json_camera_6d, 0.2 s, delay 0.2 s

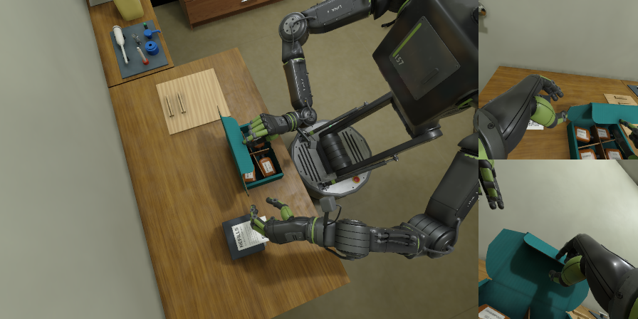R 30 -52 739, -84 49 23, -35 -17 -92, 17, tips 15 24 125, 15 68 126, 6 44 74, -10 40 66, -22 39 60. L 63 125 617, -40 -41 82, 84 -52 15, 30, tips 15 -24 124, 24 -70 125, 6 -69 125, -10 -40 66, -22 -39 59. Base. Camera 1631, -1 -31 -95
{"right": {"position": [0.030, -0.052, 0.739], "rotation": [0.411, 0.856, -0.315, -0.354, -0.169, -0.920], "gripper": 0.017, "thumb": [0.015, 0.024, 0.125], "index": [0.015, 0.068, 0.126], "middle": [0.006, 0.044, 0.074], "ring": [-0.010, 0.040, 0.066], "little": [-0.022, 0.039, 0.060]}, "left": {"position": [0.063, 0.125, 0.617], "rotation": [-0.360, -0.750, -0.555, 0.842, -0.518, 0.154], "gripper": 0.030, "thumb": [0.015, -0.024, 0.124], "index": [0.024, -0.070, 0.125], "middle": [0.006, -0.069, 0.125], "ring": [-0.010, -0.040, 0.066], "little": [-0.022, -0.039, 0.059]}, "base": [0.000, 0.000, 0.000]}

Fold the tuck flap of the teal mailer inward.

{"right": {"position": [0.055, -0.112, 0.734], "rotation": [0.414, 0.783, -0.464, -0.555, -0.187, -0.810], "gripper": 0.014, "thumb": [0.015, 0.024, 0.125], "index": [0.015, 0.064, 0.124], "middle": [0.006, 0.043, 0.074], "ring": [-0.010, 0.040, 0.066], "little": [-0.021, 0.039, 0.060]}, "left": {"position": [0.058, 0.119, 0.627], "rotation": [-0.361, -0.749, -0.556, 0.842, -0.518, 0.152], "gripper": 0.030, "thumb": [0.015, -0.024, 0.124], "index": [0.024, -0.070, 0.125], "middle": [0.006, -0.069, 0.125], "ring": [-0.010, -0.040, 0.066], "little": [-0.021, -0.040, 0.058]}, "base": [0.000, 0.000, 0.000]}
